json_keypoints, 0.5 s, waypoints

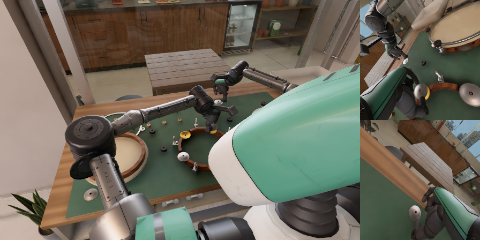R 802 -170 32, -2 0 -100, 100 7 -2, 31, tips 16 15 107, 16 79 108, 6 43 74, -10 40 66, -21 39 59. L 592 -54 45, 0 -1 -100, -73 68 0, 22, tips 17 -21 107, 17 -71 108, 6 -45 63, -10 -43 56, -22 -42 51. Base. Camera 53 202 569, 75 -17 -64, -23 -97 -1
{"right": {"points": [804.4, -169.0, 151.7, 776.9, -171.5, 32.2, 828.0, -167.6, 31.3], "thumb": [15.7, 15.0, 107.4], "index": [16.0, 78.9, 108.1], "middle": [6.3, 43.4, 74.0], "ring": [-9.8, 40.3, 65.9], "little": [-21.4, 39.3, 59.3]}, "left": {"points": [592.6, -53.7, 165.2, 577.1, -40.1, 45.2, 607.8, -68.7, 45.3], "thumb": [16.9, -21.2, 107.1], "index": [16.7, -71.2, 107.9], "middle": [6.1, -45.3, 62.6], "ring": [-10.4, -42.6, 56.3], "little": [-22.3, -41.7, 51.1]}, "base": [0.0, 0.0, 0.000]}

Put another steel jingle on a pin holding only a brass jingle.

{"right": {"points": [805.1, -168.8, 123.7, 780.7, -171.2, 4.1, 825.6, -167.8, 3.4], "thumb": [16.7, 20.0, 106.4], "index": [17.0, 73.9, 108.1], "middle": [6.3, 43.4, 74.1], "ring": [-9.8, 40.0, 65.8], "little": [-21.1, 39.2, 58.9]}, "left": {"points": [597.6, -49.4, 148.4, 583.3, -44.1, 28.6, 602.9, -62.3, 28.5], "thumb": [16.9, -23.2, 106.1], "index": [16.7, -69.2, 106.9], "middle": [6.1, -44.9, 62.9], "ring": [-10.7, -43.0, 56.9], "little": [-21.8, -41.6, 51.4]}, "base": [0.0, 0.1, 0.000]}
